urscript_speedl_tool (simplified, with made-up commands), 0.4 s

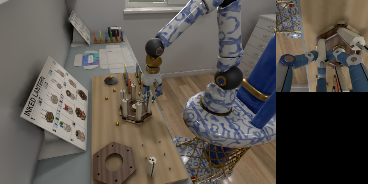R 72 499 565, 0 100 0, -96 0 30, 17, tips 0 -17 146, 15 8 145, -14 8 145. Base. Camera 639, 2 64 77, 100 -3 0

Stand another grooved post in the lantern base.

speedl(in_tool([0.000, 0.000, 0.016, 0.00, 0.00, 0.00]), a=5)
rq_move(250)
set_thumb([0.000, -0.021, 0.013])
set_index([0.027, 0.017, 0.022])
set_middle([-0.028, 0.017, 0.022])
set_base([0.000, 0.000, 0.000])
